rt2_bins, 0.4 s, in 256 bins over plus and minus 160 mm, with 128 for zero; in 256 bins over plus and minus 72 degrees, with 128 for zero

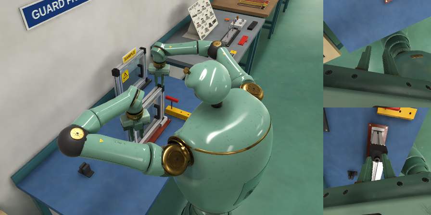R 565 -197 306, -1 2 -100, -78 -62 -1, 22. L 299 188 371, 0 0 -100, -37 -93 0, 28. Base. Camera -330 645 1201, 54 -52 -66, -70 -72 -1

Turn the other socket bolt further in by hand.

0 128 128 128 128 128 128 203 128 128 127 128 128 128 191 128 128 128
